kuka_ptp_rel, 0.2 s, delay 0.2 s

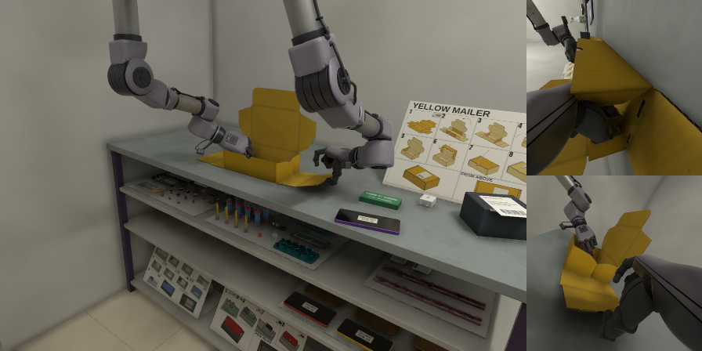R joints 2 18 66 93 -69 -99, 397 -206 45, 15 51 -85, 39 76 52, 33, tips 16 14 111, 24 80 112, 5 43 74, -11 40 66, -27 37 60. L joints -11 -5 85 57 -42 -145, 416 113 20, 77 0 -64, 0 100 0, 1, tips 12 -35 124, 21 -53 126, 5 -49 123, -12 -43 55, -28 -40 50. Torso joints 647. Base. Camera -562 -643 406, 77 54 -34, 58 -81 3

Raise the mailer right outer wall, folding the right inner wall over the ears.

R: PTP_REL {A1 0.10, A2 0.05, A3 -0.18, A4 0.16, A5 -0.19, A6 -0.08}
R: GRIP(29.3)
L: GRIP(0.0)
